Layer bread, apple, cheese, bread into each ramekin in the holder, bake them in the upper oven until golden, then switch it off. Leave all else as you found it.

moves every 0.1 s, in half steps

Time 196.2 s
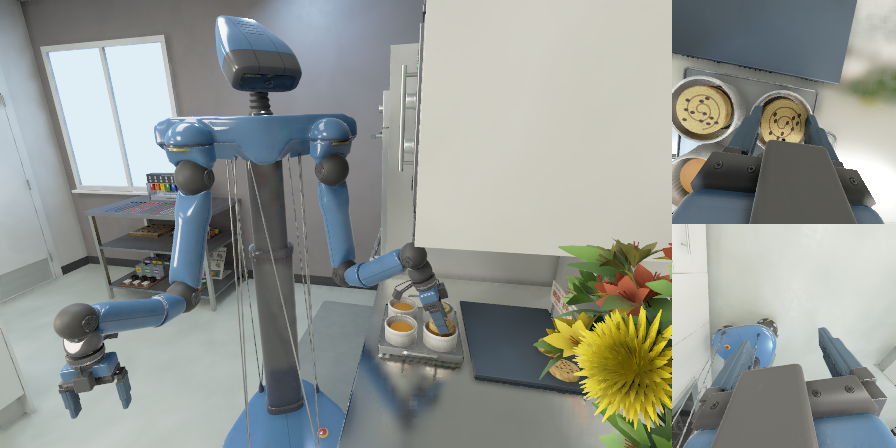C517 R360656405500600500403500477094e380625481 L575645463540591490476500403061e504629526

hold
hold
hold
hold
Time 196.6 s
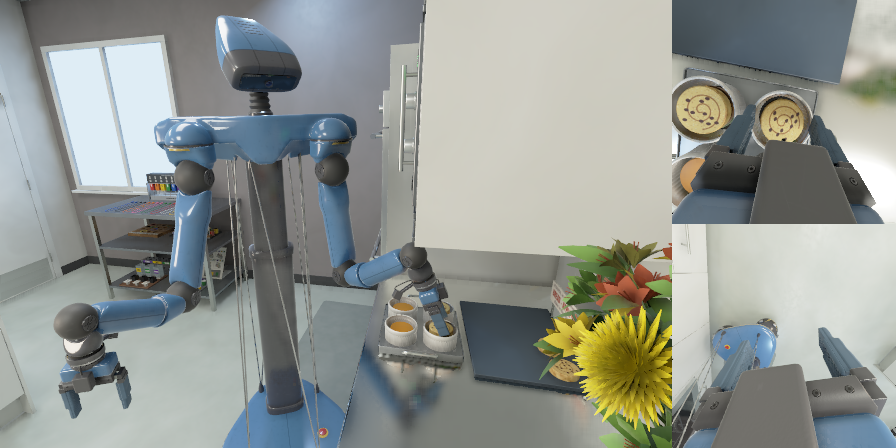C517 R360656405500600500403500477094e380625481 L575645463540591490476500403078e504629526

L502496504
L505486504500500497500
L517480500498500493500
L538478498499500492500
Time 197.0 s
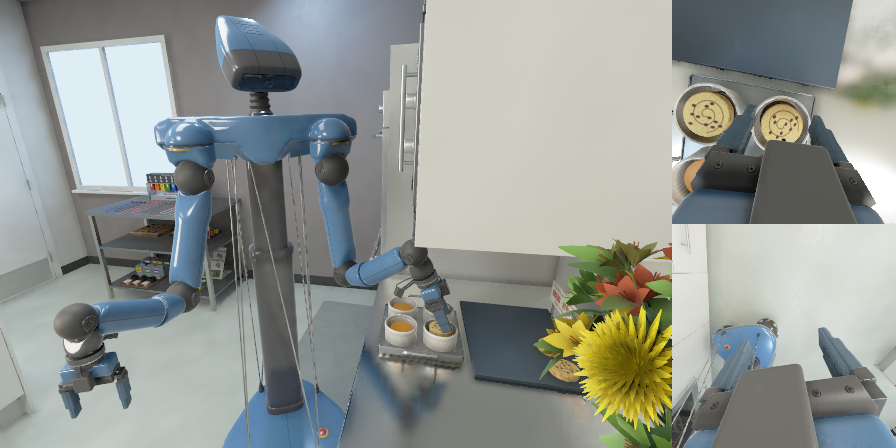C517 R360656405500600500403500477094e380625481 L577642463543590489476500403078e505629525

L560482496499500492500
L575488495497500490500
L588492492495500489500
L598498492495500489500
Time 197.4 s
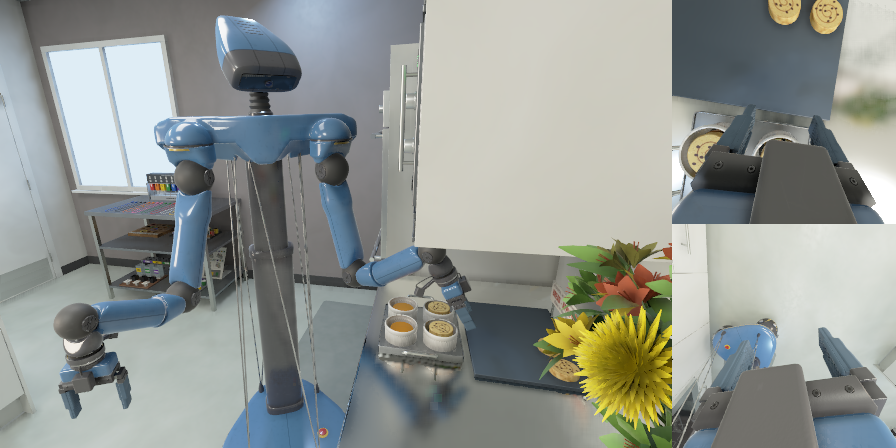C517 R360656405500600500403500477094e380625481 L595639460549586488476500403078e512627520

L603504491498500489500
L606508491497500488500
L609514490497500488500
L609520490497500488500
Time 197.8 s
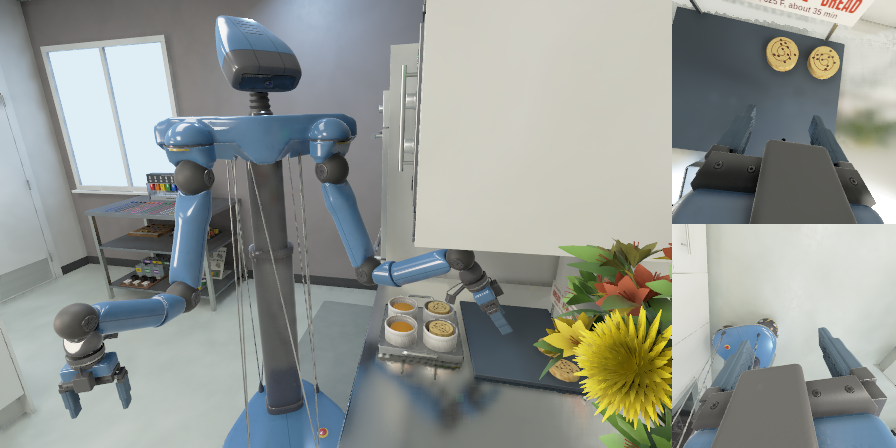C517 R360656405500600500403500477094e380625481 L619642458556582486476500403078e523623515

L604522490497500488500
L600524492497500488500
L593524491495500489500
L585522493497500490500
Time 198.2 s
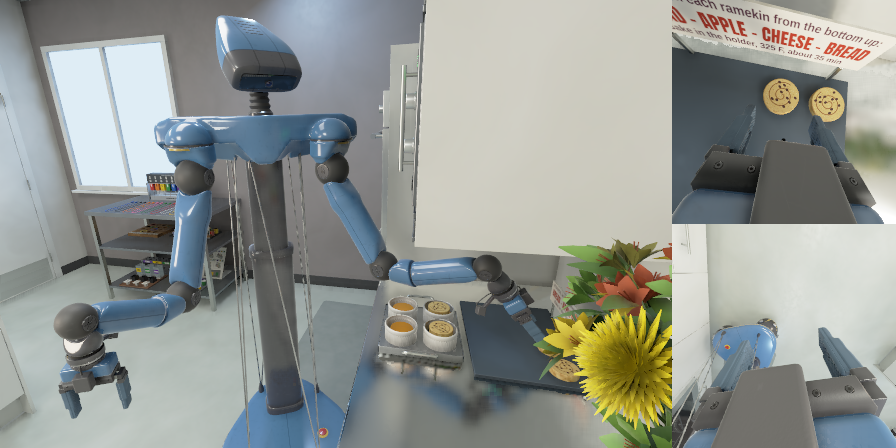C517 R360656405500600500403500477094e380625481 L640647455562577485476500403078e535616511

L572520493497500490500
L555518496499500492500
L534512498499500494500
L513504499
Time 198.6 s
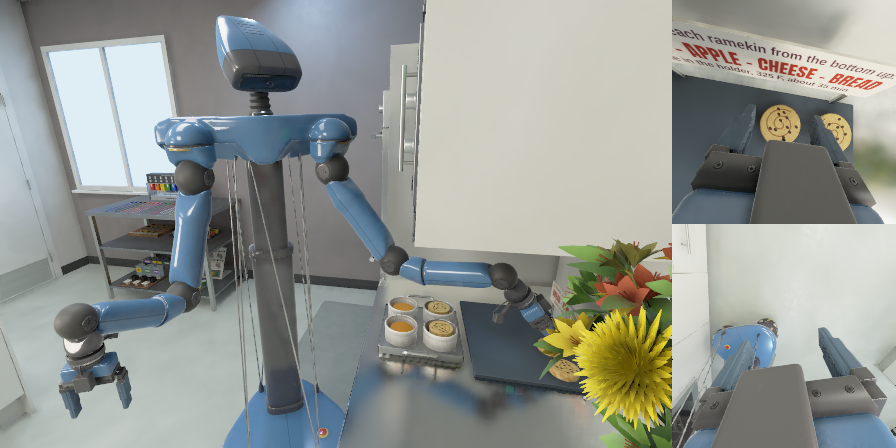C517 R360656405500600500403500477094e380625481 L651650454566573484476501403078e543610508

L500500503498500499500
hold
L496500505
L499512504
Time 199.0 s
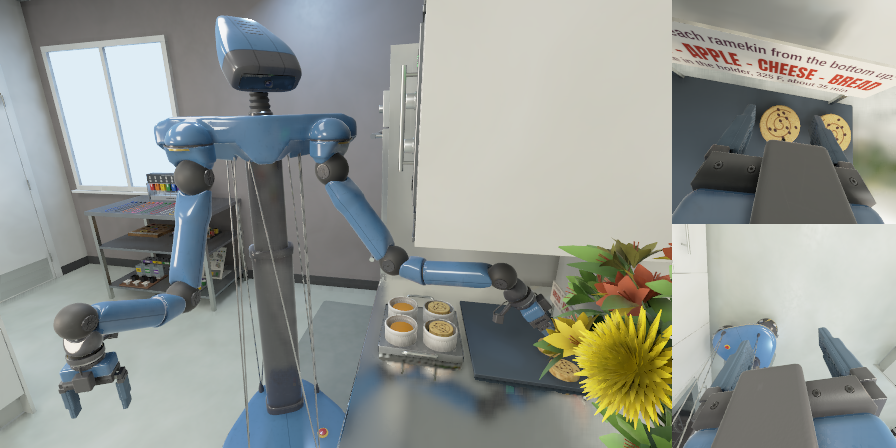C517 R360656405500600500403500477094e380625481 L651650454566573484476500403078e543610509

L499532504
L499540504
L496538505
L496526505
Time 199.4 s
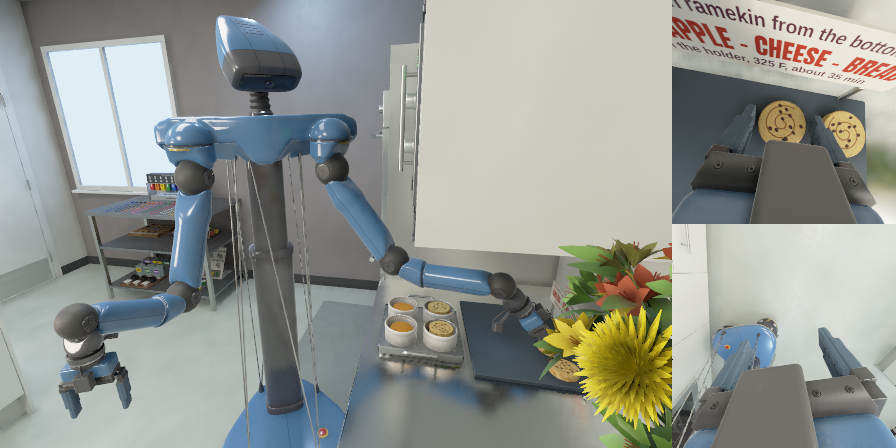C517 R360656405500600500403500477094e380625481 L651658454566573484476500403078e543610509

hold
hold
L498500503500500500483
hold
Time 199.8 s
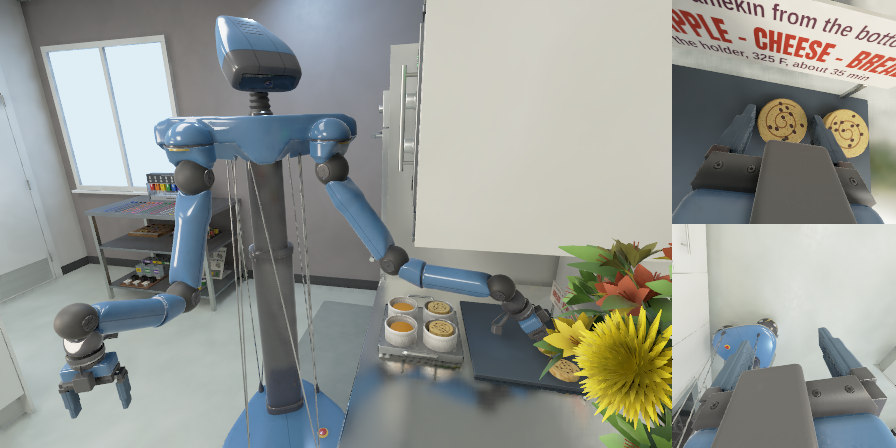C517 R360656405500600500403500477094e380625481 L651659454566573484476500403078e543611509

hold
hold
hold
hold
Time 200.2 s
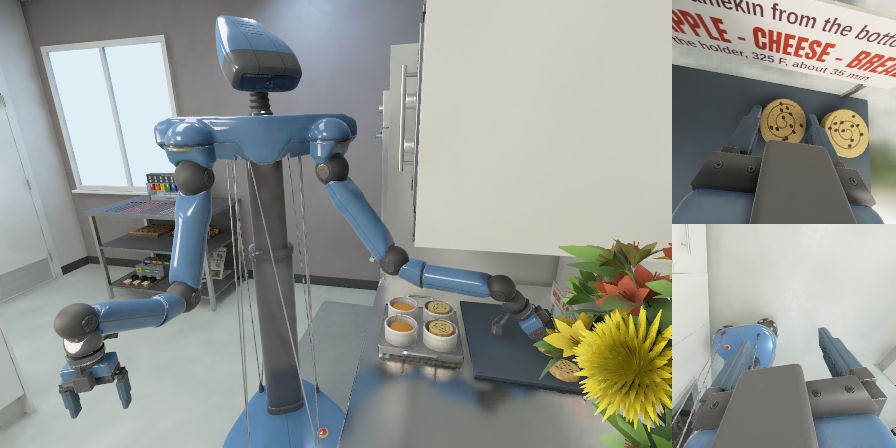C517 R360656405500600500403500477094e380625481 L651659454566573484476500403062e543610508

hold
hold
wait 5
R500500503 L494480505500496500500
L486462509500494500500
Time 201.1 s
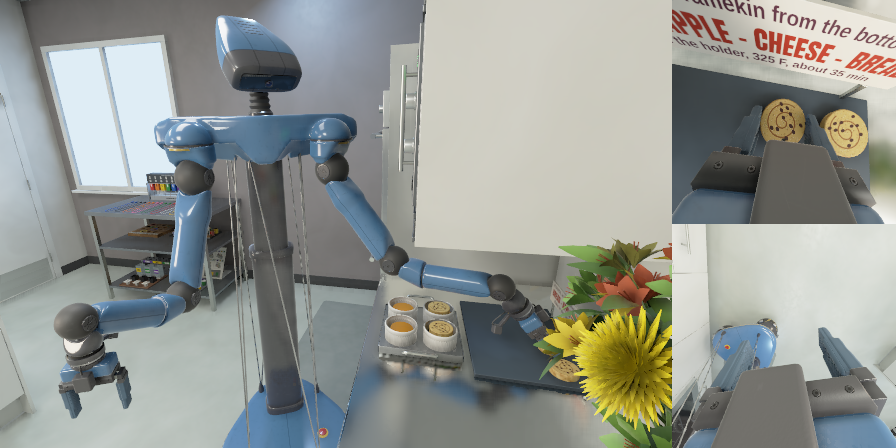C517 R360656405500600500403500477094e380625481 L651658454566573484476500403061e543611508

L463452520500492500500
L439454532500490500500
L418464541498488499500
L404478546500488500500
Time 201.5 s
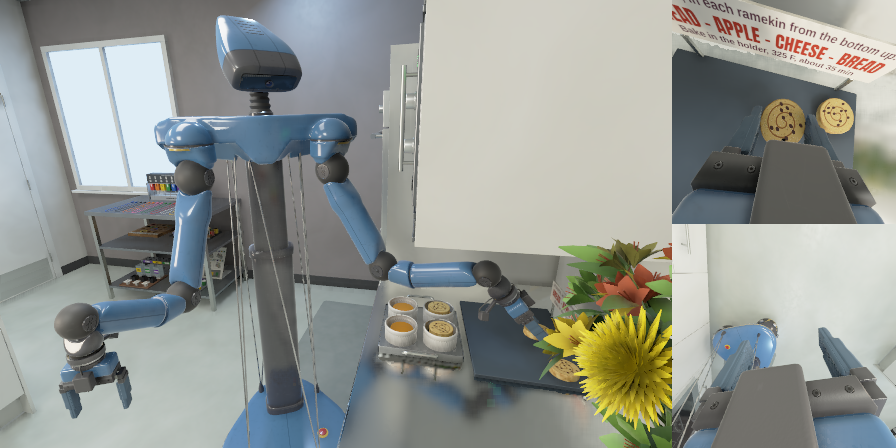C517 R361656405500600500403500477094e380625481 L639647459568573489484500401061e532618513

L399486550500486500500
L399486550500486500500
L399488550500486500500
L399486550500484500500
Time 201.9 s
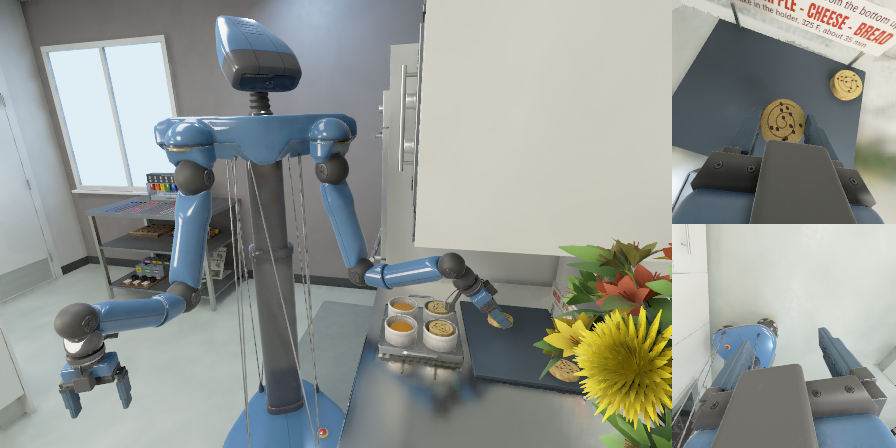C517 R361656405500600500403500477094e380625481 L617644469568573495493500400061e515627522

L398486552500484500500
L398488552500484503500
L398490552500484503500
L396494550500484500500
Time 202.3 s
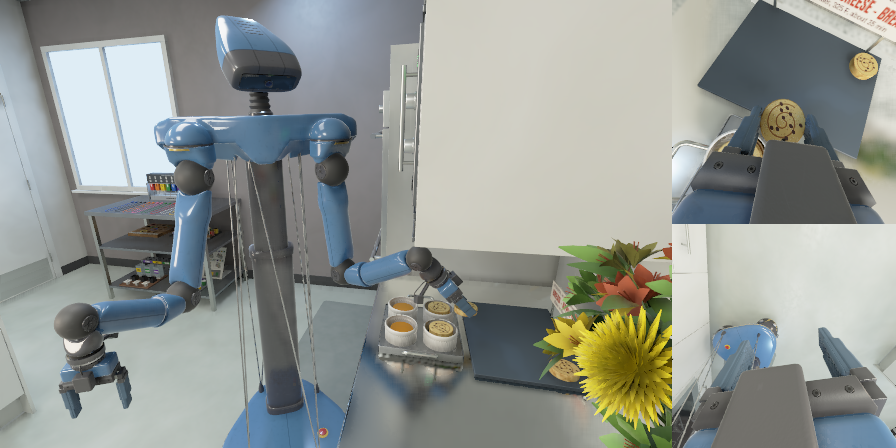C517 R360656405500600500403500477094e380625481 L595640480568573503505500400061e501630531

L397498549500486500500
L398498552500486500500
L398500552500486500500
L399502550502486501500
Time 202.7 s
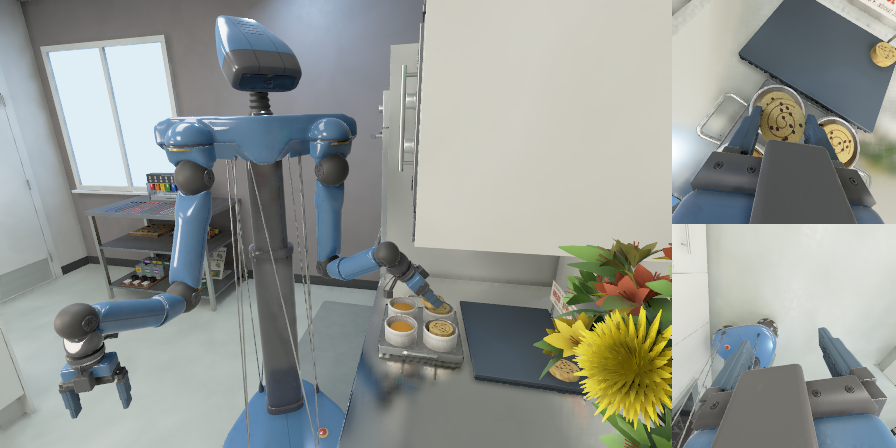C517 R360656405500600500403500477094e380625481 L572639490568573510516499401061e488630546

L407510549502488501500
L419520543500490500500
L445528531500490500500
L470530518500492500500
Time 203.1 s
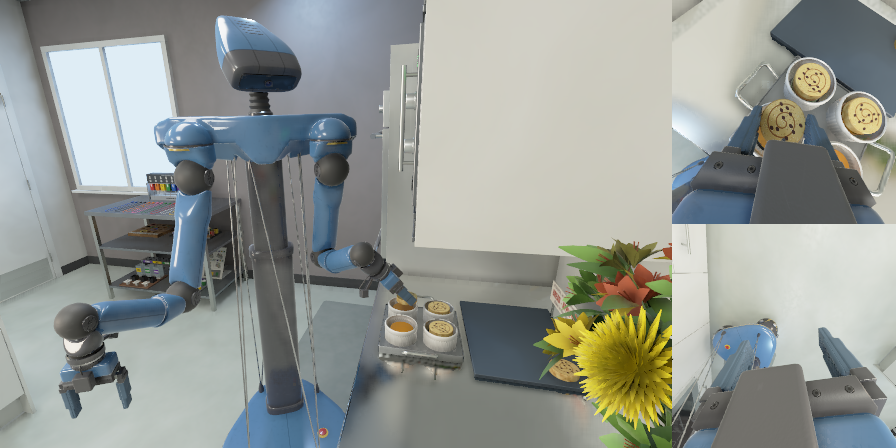C517 R360656405500600500403500477094e380625481 L555642498567573516523499403061e483627560

L486522509
hold
hold
hold
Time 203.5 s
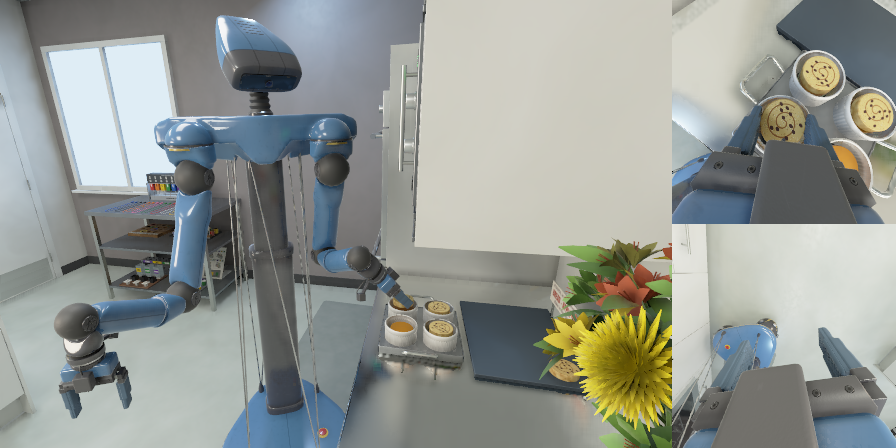C517 R361656405500600500403500477094e380625481 L553644499566573517525499403061e483627562

L500502503500498500517
hold
hold
hold
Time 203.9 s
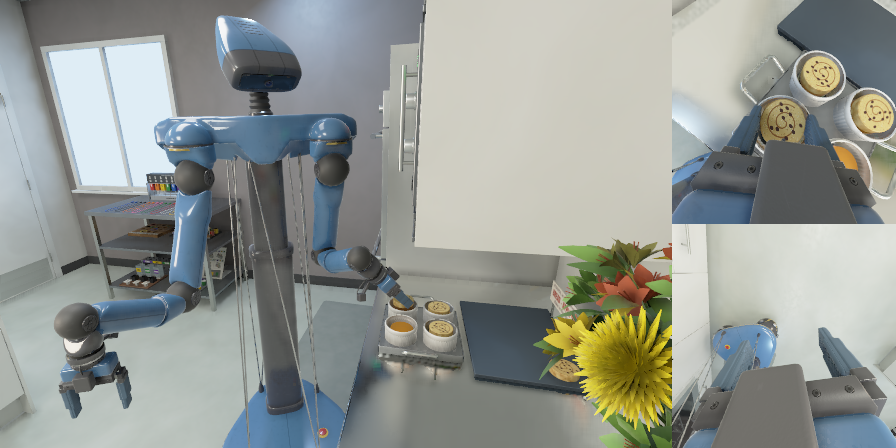C517 R361656405500600500403500477094e380625481 L553644499566573518526500403070e483627562

hold
hold
L500500503500502500500
L506480499500504500500
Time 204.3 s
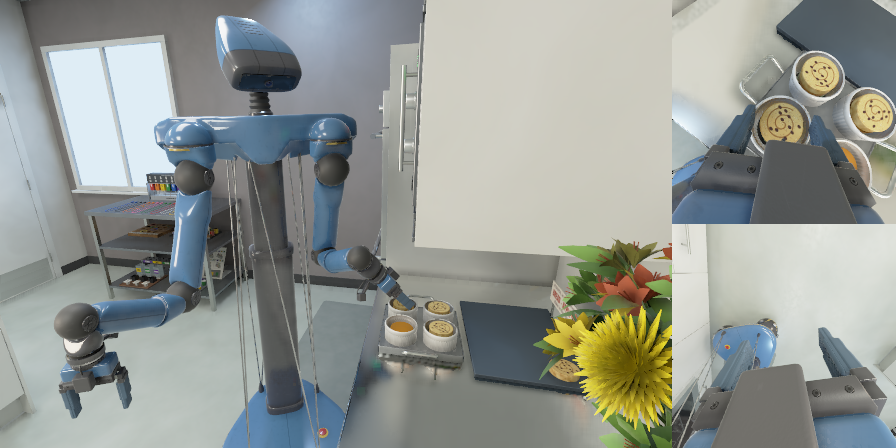C517 R360656405500600500403500477094e380625481 L554644498566573517525500403078e483627562

L515462493500506500500
L534458478500508500500
L554466460500510500500
L573484444500512500500
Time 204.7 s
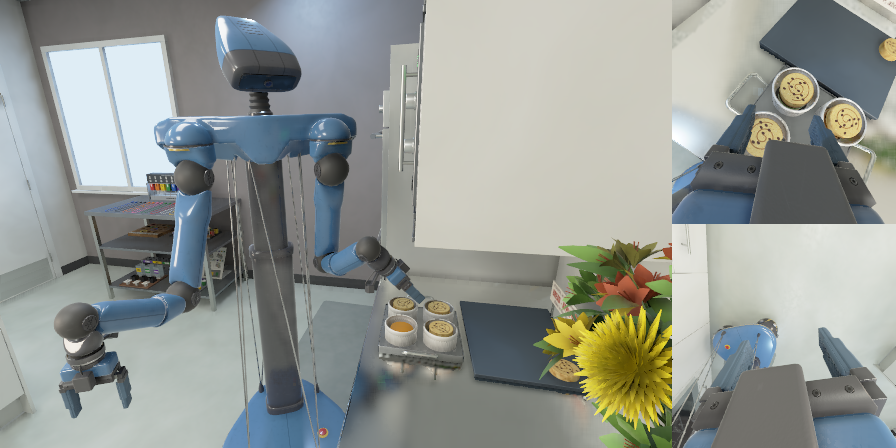C517 R360656405500600500403500477094e380625481 L563635491567573512519500402078e486629552

L586500437500512500500
L590510434500512500500
L587514435500514500500
L586516434498514499500
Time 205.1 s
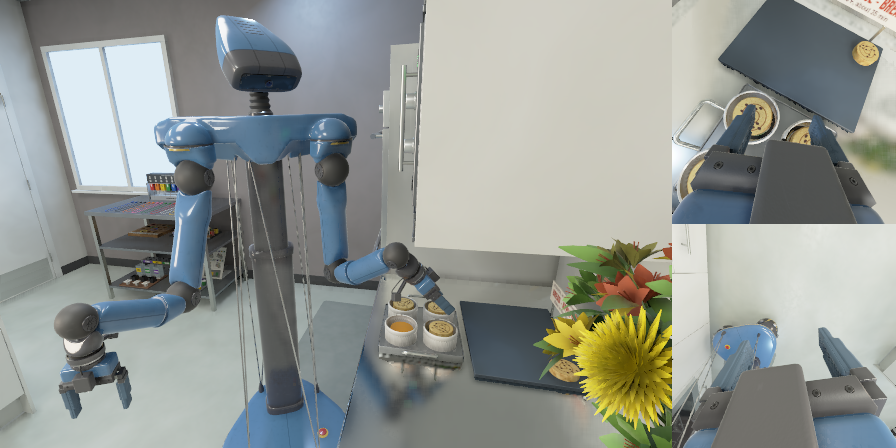C517 R361656405500600500403500477094e380625481 L582637476568573507509501400078e496631534

L586518434498514499500
L587518435500516500500
L587518435499516502500
L587520435497516500500
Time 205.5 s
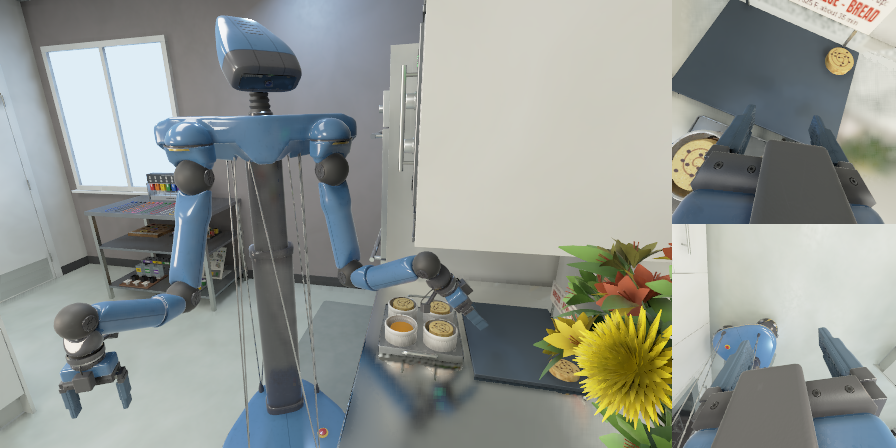C517 R360656405500600500403500477094e380625481 L599640464568573500500500400078e509628522

L589522436498516499500
L588520438498514499500
L588520438498514499500
L588520440500514500500
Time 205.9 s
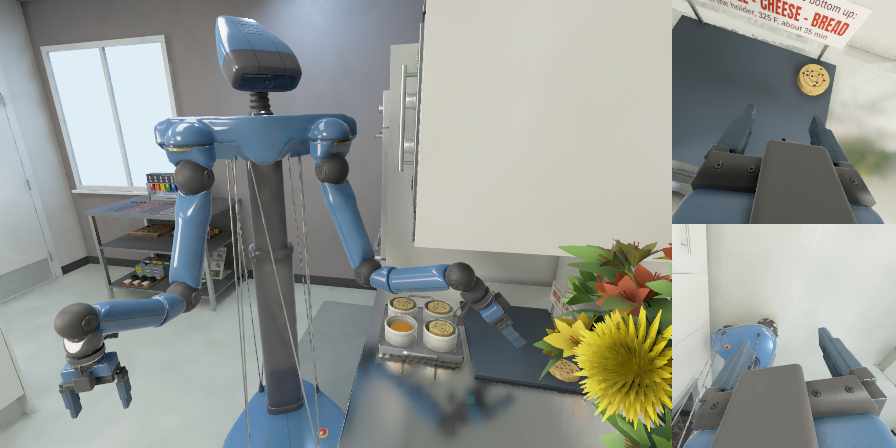C517 R361656405500600500403500477094e380625481 L622645448568573492488500401078e522622511

L588522440499514502500
L587520442497512500500
L582520446498510499500
L565516458500510500500
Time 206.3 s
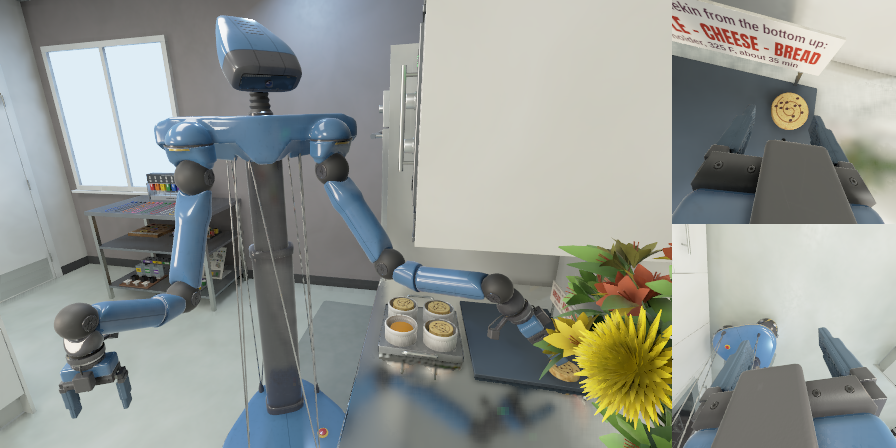C517 R361656405500600500403500477094e380625481 L639648436567573487481500402078e538610500

L544512470500508500500
L521506485
L501502498497502500500
hold
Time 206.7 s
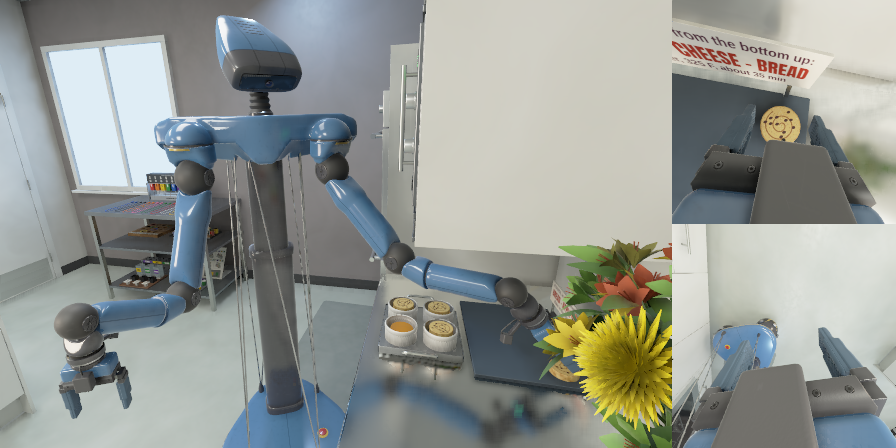C517 R361656405500600500403500477094e380625481 L646649432566573484477500403078e544603496

hold
hold
hold
L498502503
hold
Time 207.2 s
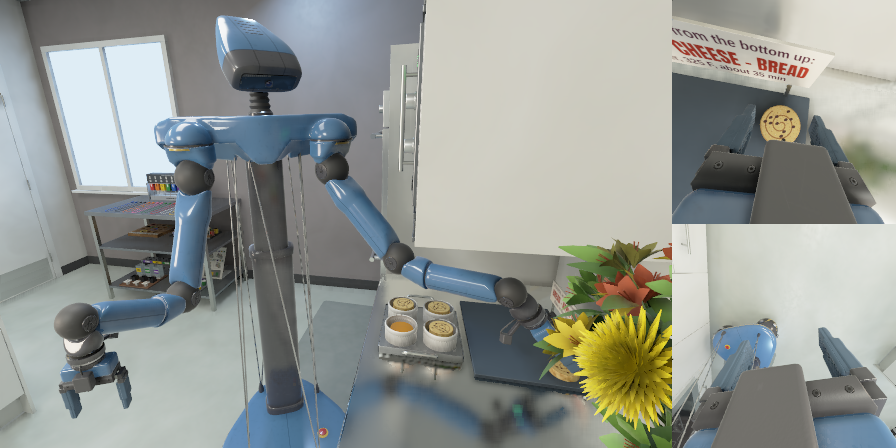C517 R361656405500600500403500477094e380625481 L646650431566573484477500403078e544603496

hold
hold
L495518506
L495536506
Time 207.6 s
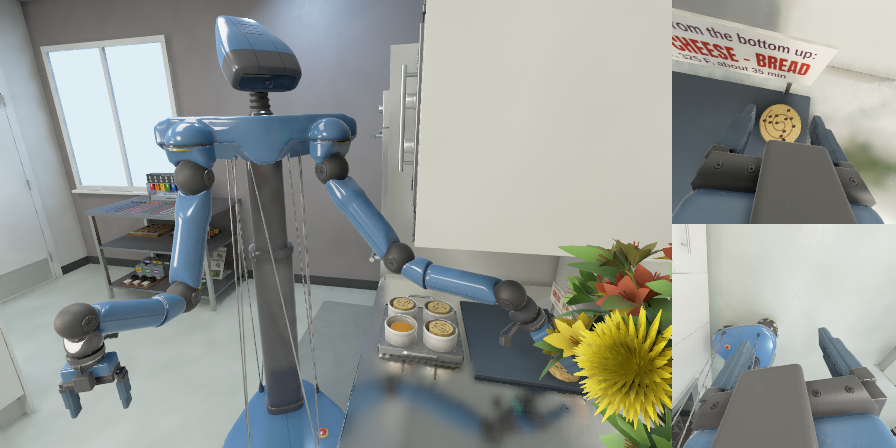C517 R360656405500600500403500477094e380625481 L646653431566573484477500403078e544603496

L495540506
L495530506
L495516506
hold
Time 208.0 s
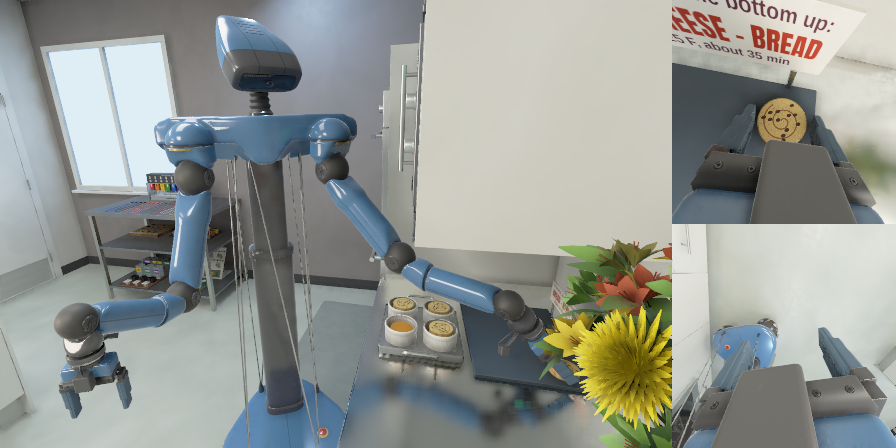C517 R361656405500600500403500477094e380625481 L646659431566573484477500403078e545602496

hold
L494498508500500500483
L497498508
hold
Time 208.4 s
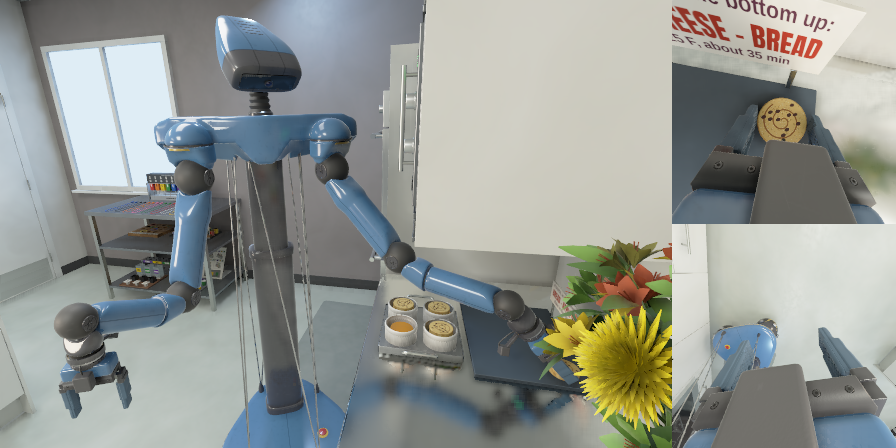C517 R360656405500600500403500477094e380625481 L646659431566573484476500403067e545602496

hold
hold
L494498508500500500496
hold
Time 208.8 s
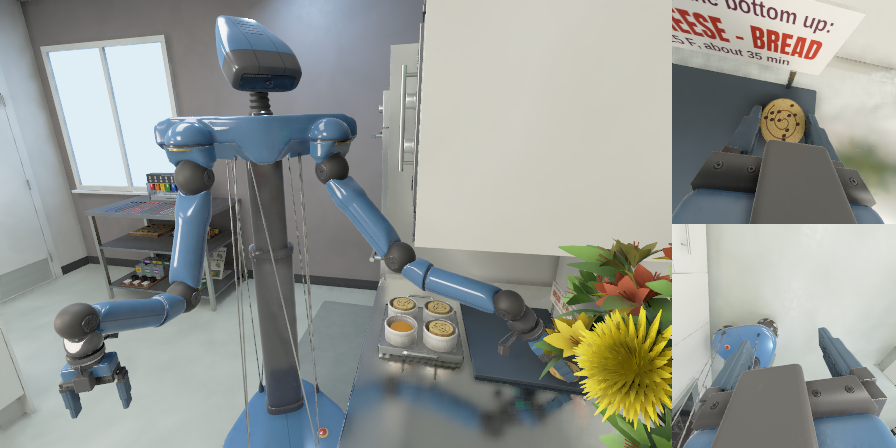C517 R361656405500600500403500477094e380625481 L646659431566573483476500403061e545602496

hold
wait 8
L495494506
L494480508
L487462511
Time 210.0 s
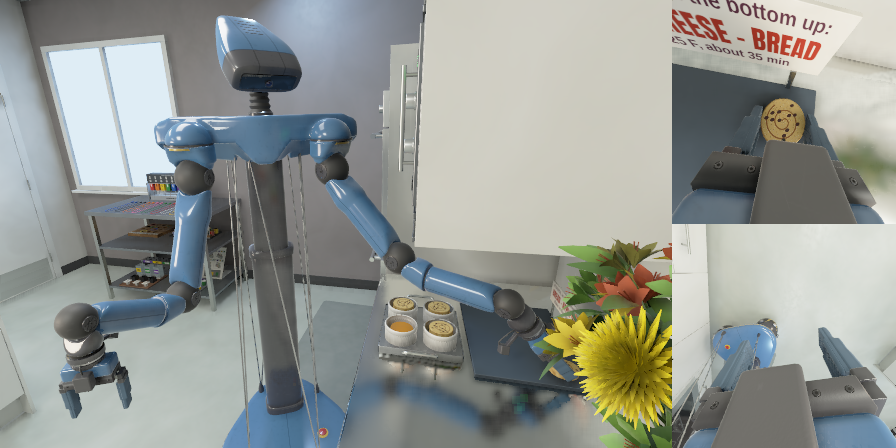C517 R361656405500600500403500477094e380625481 L645657431566573483476500403060e544603496

L467456518
L444460529
L423466538
L408472544
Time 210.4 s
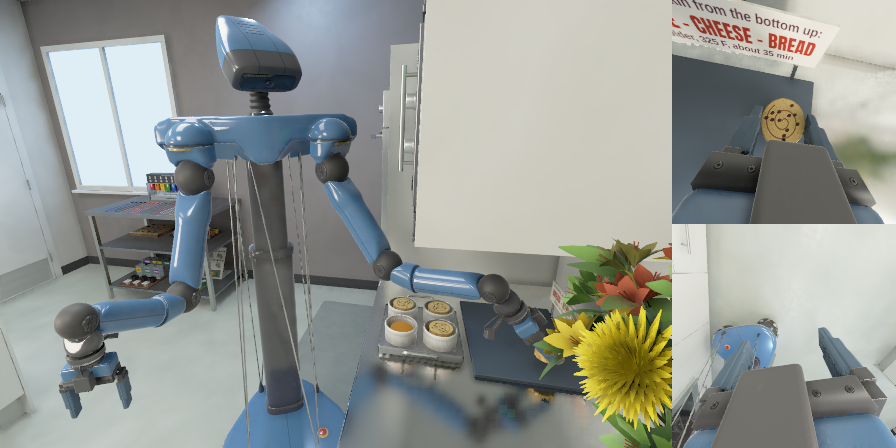C517 R361656405500600500403500477094e380625481 L635648436566573483476500403060e535613502

L399478547
L399482547
L398484544
L398486544
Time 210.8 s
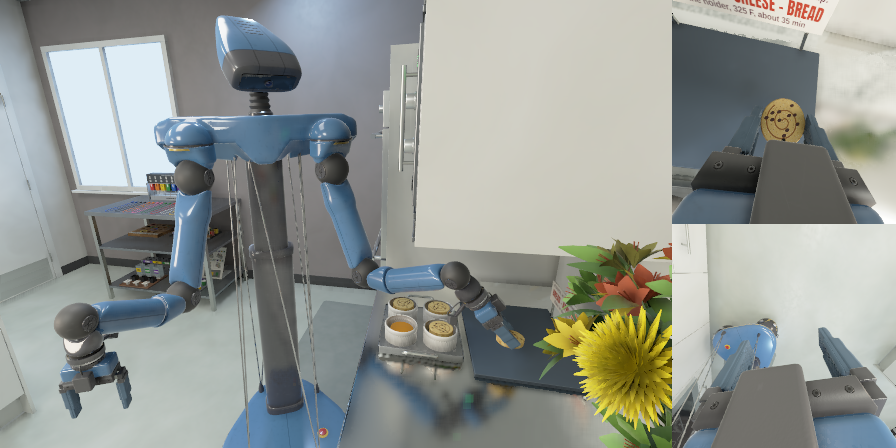C517 R361656405500600500403500477094e380625481 L612643446566573483476499403060e518624513

L397490543
L395492542
L395494542
L395496542
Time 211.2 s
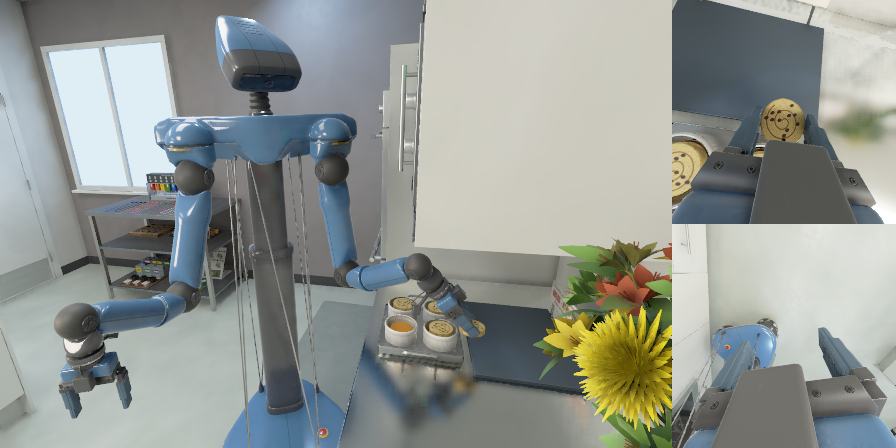C517 R361656405500600500403500477094e380625481 L590641454566573483476499403060e504629525

L393498541
L394500539
L394504539
L396506541
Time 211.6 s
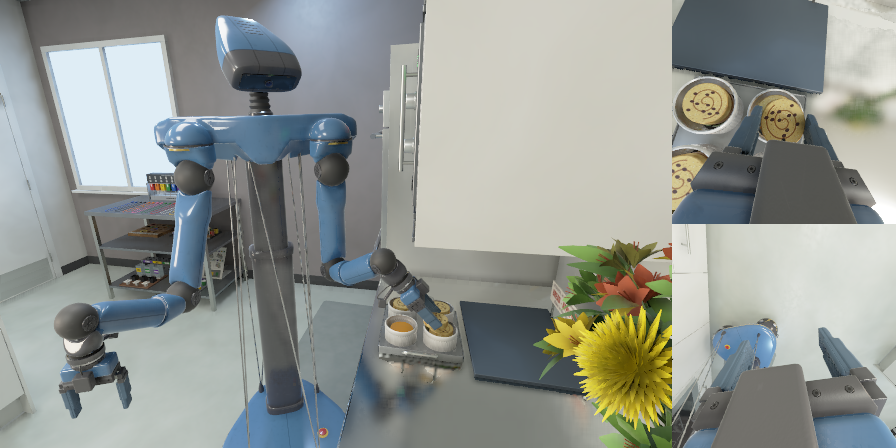C517 R360656405500600500403500477094e380625481 L567640463566573483476500403060e493631540

L403510538
L416514533
L442522522
L465528514
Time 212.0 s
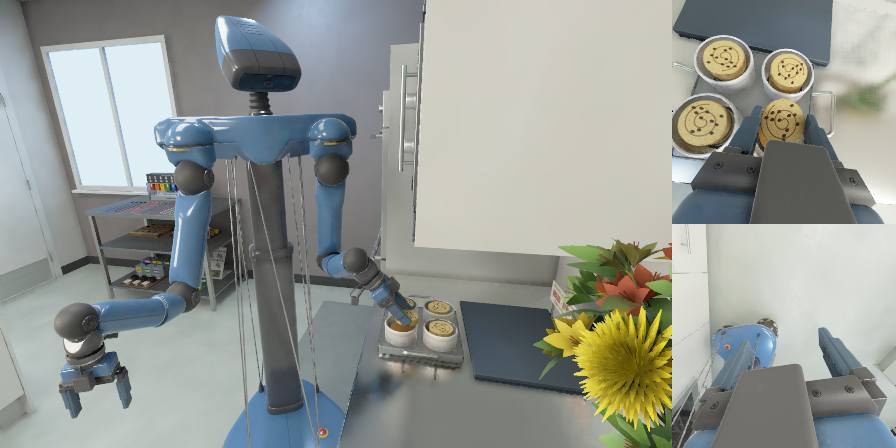C517 R360656405500600500403500477094e380625481 L549642469566573483476500403060e489629554

L484522508
hold
L499504502
hold
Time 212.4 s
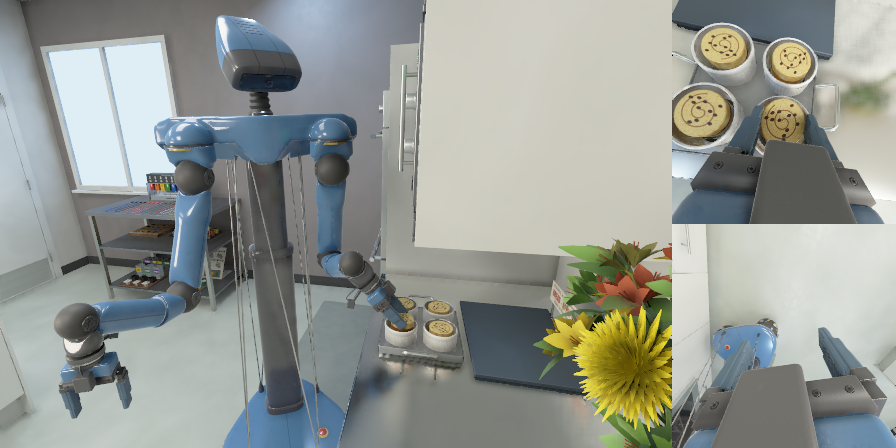C517 R361656405500600500403500477094e380625481 L547645470566573484476500403060e489629556

hold
L499502504500500500518
hold
hold
hold
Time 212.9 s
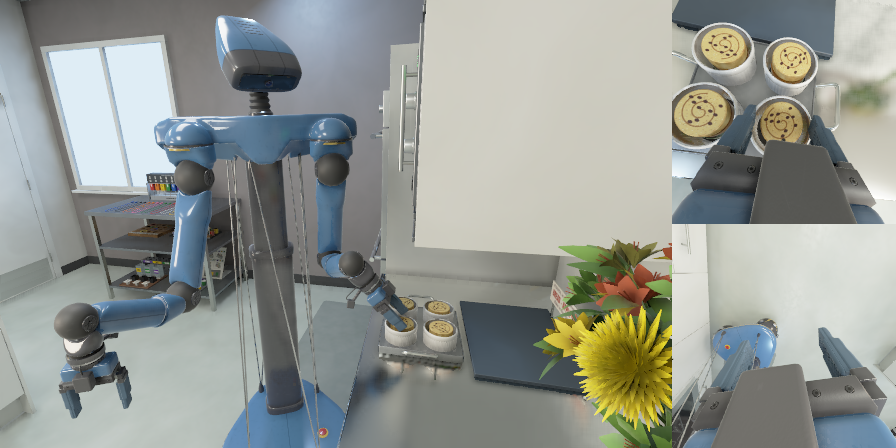C517 R361656405500600500403500477094e380625481 L547645470566573484476500403078e489629556

L499500502
R493504502 L499488502
R489506502 L499474502
R486508499 L497450488503500500500
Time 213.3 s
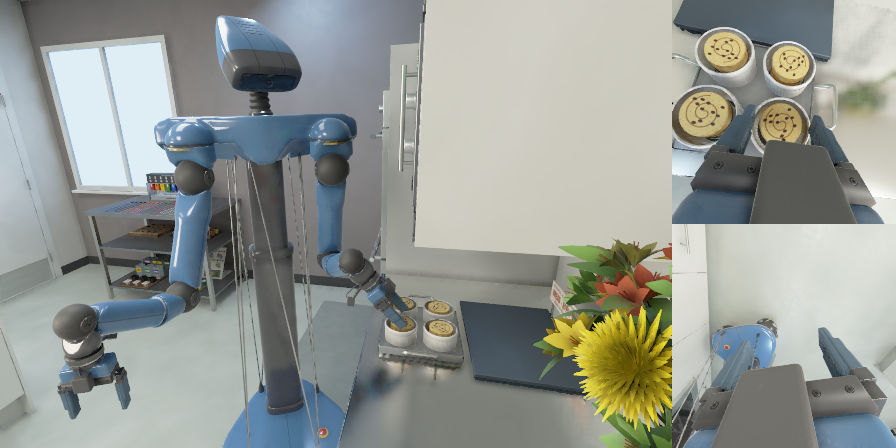C517 R359657405500600500403500477094e380624481 L547642470566573484476500403078e490629555

R481510499500500500490 L495434466507502498497
R474514496 L481450434511504498500
R468518494500500500476 L465478405513506499500
R461522492 L449490393506512502500
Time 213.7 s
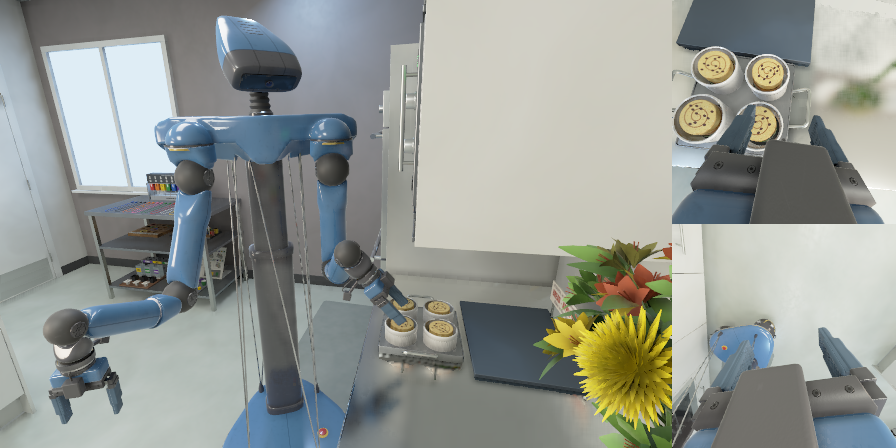C517 R354659404500600500403500477094e378624480 L543631456567573487474507404075e494631534

R457524491500502500460 L437488397497518508481
R455522494500502500465 L428474408487524515500
R452522495500500500470 L423462422477530521489
R453522493 L423454436471534523500
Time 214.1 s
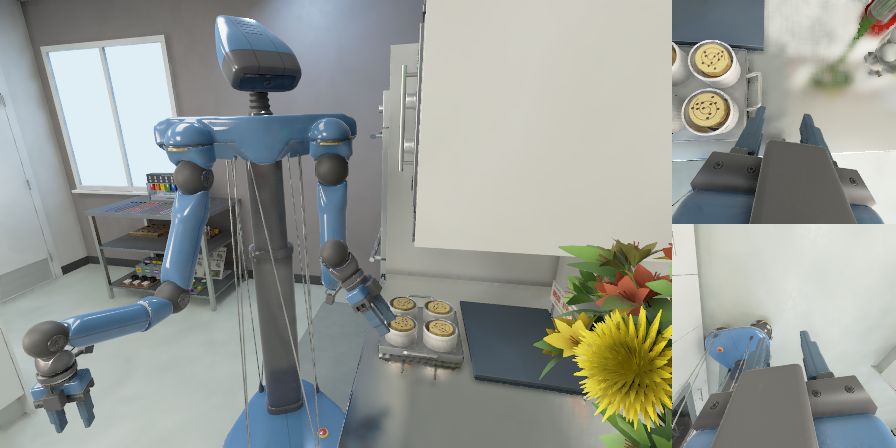C517 R344665401500600501403501478038e374622477 L528626435556578471458497410050e494629519

R456522495 L424450445468536526500
R459520495 L423448446470536528500
R463518493 L420446447473536527500
R471516496 L414446442476538530500
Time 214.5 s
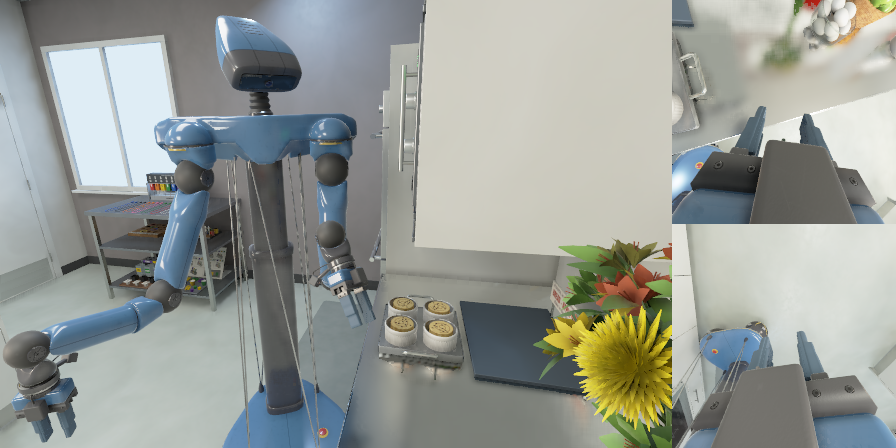C517 R336669399501600501403501478037e369619474 L513616424533577446441472424050e494627514

R478512499 L410446437479540529497
R484508501 L412448438480538527500
R487506501497500500500 L417450444484534525497
R492504501 L437462461487526521500
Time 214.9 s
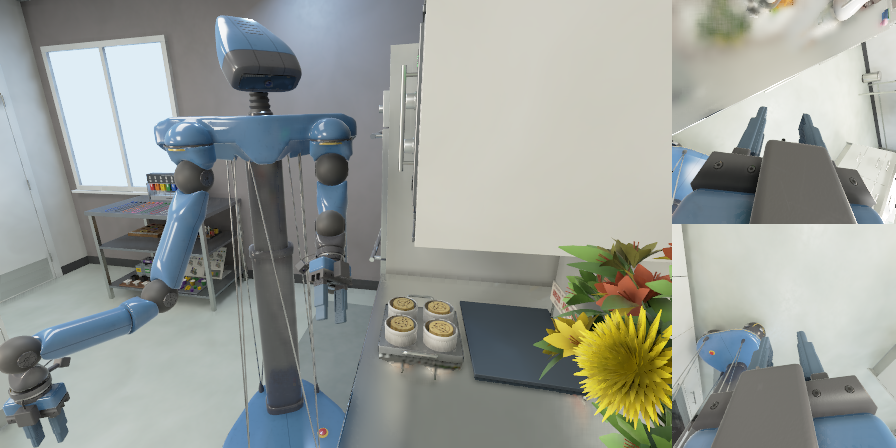C517 R332671398500600500403500477037e368619473 L492603408497571429431448451047e494624503

L461474479492516514500
L480488493495508506500
L494496501498504503500
hold
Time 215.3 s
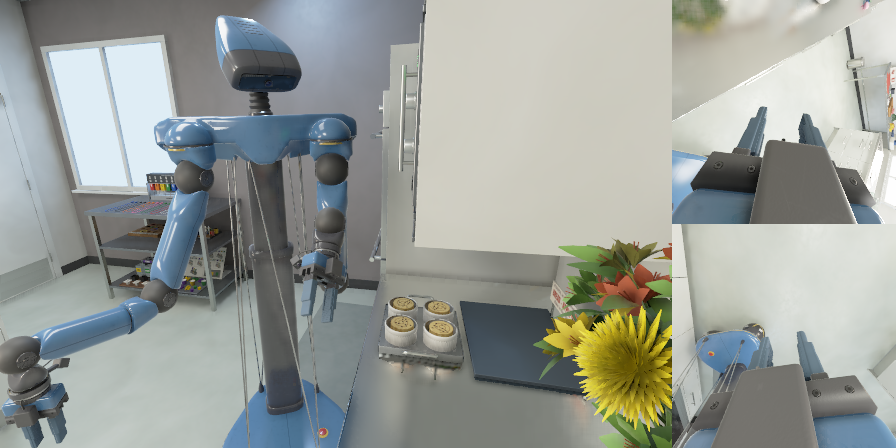C517 R331671398500600500403500477037e367619473 L487599405487568427430442458047e494622500

hold
hold
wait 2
R501500506 L499500504
hold
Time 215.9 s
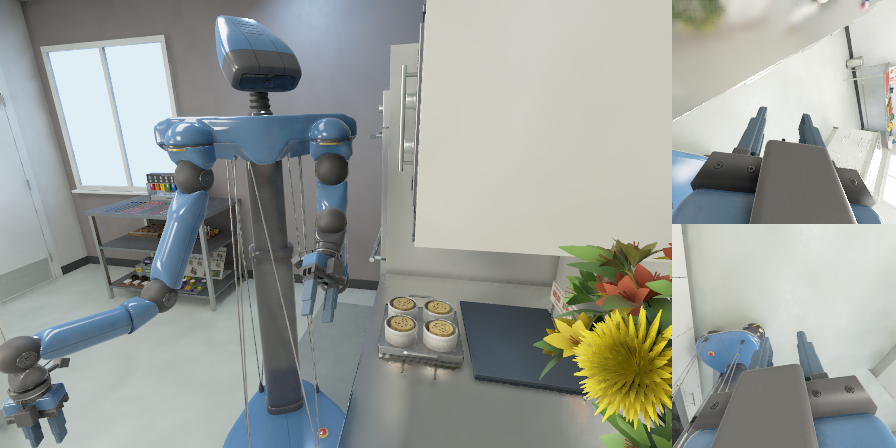C517 R331671398500600500403500477037e368619473 L487599405486567427431441459047e494623500

hold
hold
E493497
E472488
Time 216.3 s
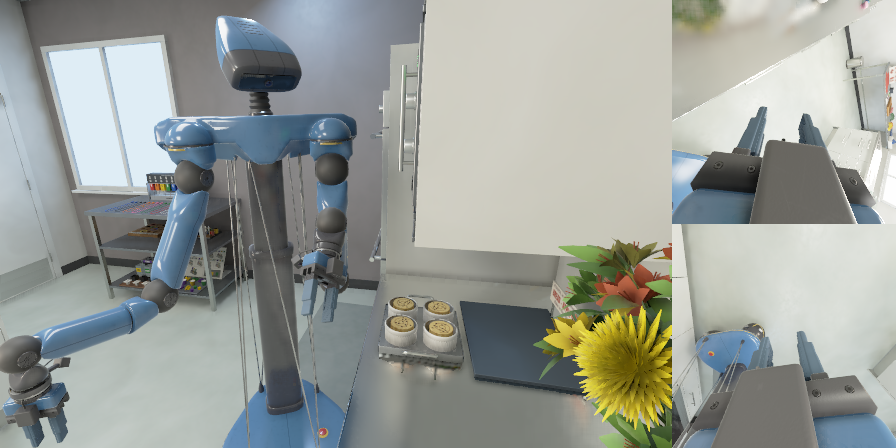C517 R331671398500600500403500477037e368619473 L487599405486567427431441458047e494623500

E443476
E422467
E420466
E440475
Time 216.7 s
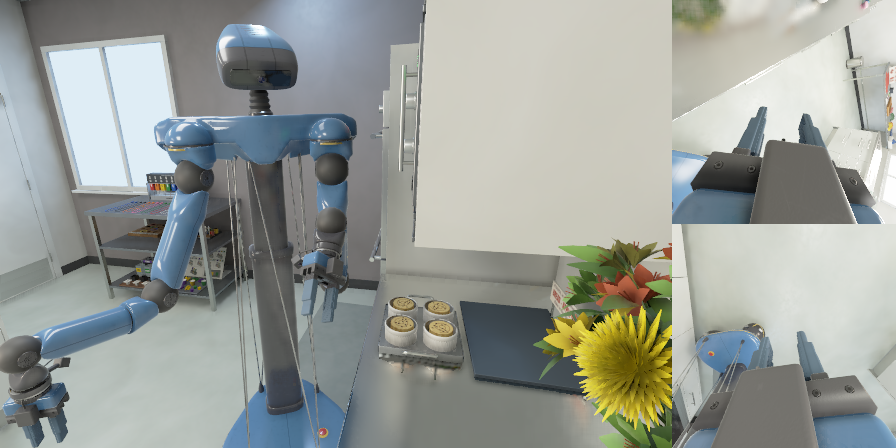C517 R331671398500600500403500477037e368619473 L487599405486567427431441458047e494623500

hold
hold
hold
hold
hold
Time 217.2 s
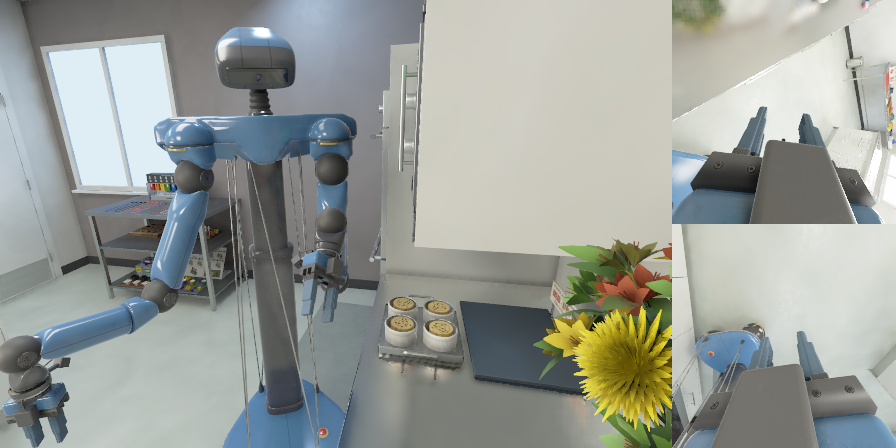C517 R331671398500600500403500477037e368619473 L487599405486567427431441458047e494623500

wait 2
R499496504e497480477 L499494504e503488486
R499482504e497468477 L499480504e503474486
R499464504e497452477 L500464502e504458484
R499452504e497444477 L499452504e503448480
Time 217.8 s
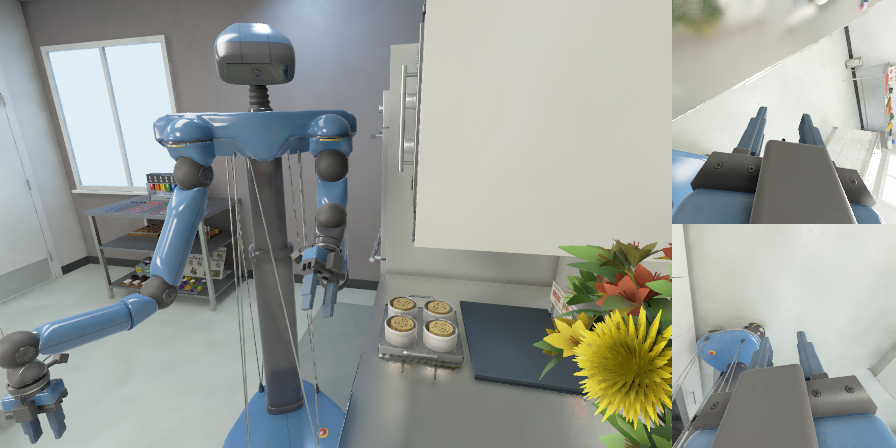C517 R331667398500600500403500477037e368615473 L487595405486567427431441458047e494618500

R499448504e497444477 L499448504e503446478
R499452504e498444475 L499450504e503450480
R500458502e497446477 L499456504e504452484
R500462502e497446477 L500462502e503454486
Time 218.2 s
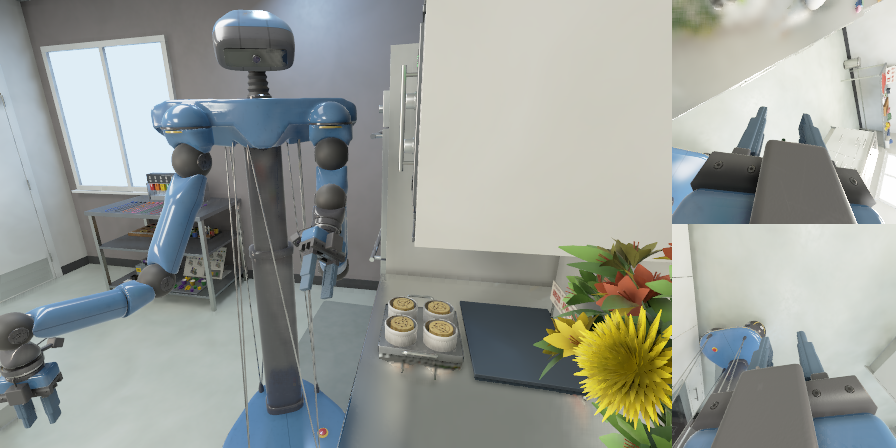C517 R331656398500600499403500477037e368605473 L487584405486567427431441459047e494608499

R501468502e497446477 L500468502e504456493
R501480504e497452477 L499482504e502464499
hold
hold
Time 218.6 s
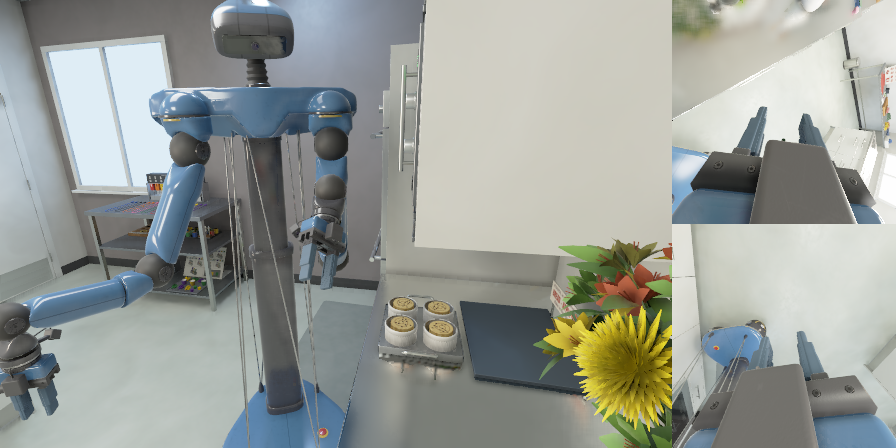C517 R331652399500600500403500477037e368599473 L487579405486567427431441458047e494602501

hold
hold
hold
B498500503
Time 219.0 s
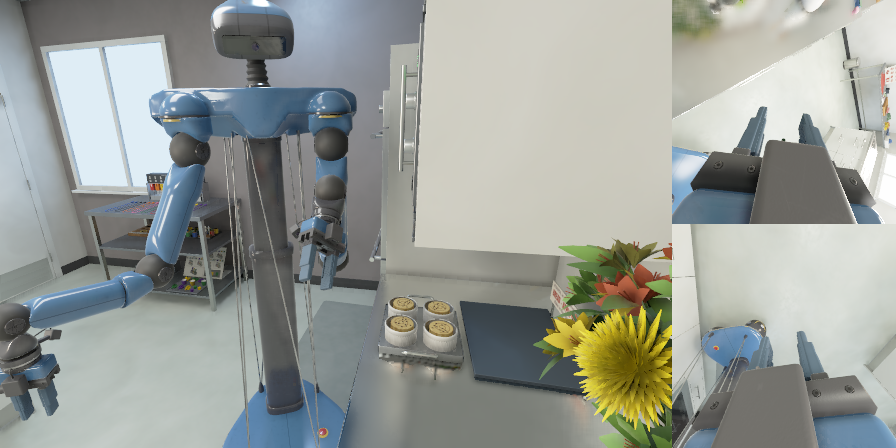C517 R331652398500600500403500477037e368599473 L487579405486567427431441458047e494603500

B492501510
B484501522
B475502534
B467502544
